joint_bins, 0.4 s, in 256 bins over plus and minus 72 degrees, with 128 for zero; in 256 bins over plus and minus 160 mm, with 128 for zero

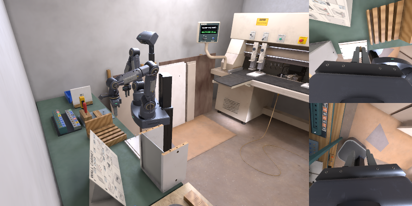R joints 64 1 -1 136 -19 26 -4, 152 -418 82, 0 0 -100, -71 -71 0, 34. L joints 0 0 -22 90 -17 82 -15, 353 424 316, 1 -4 -100, 11 -99 4, 6. Torso joints 577. Base. Camera 414 1607 946, -25 -87 -43, -96 28 -1

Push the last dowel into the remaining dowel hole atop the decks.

128 128 128 128 128 128 128 78 143 134 116 104 136 139 95 0 128 128 128 128
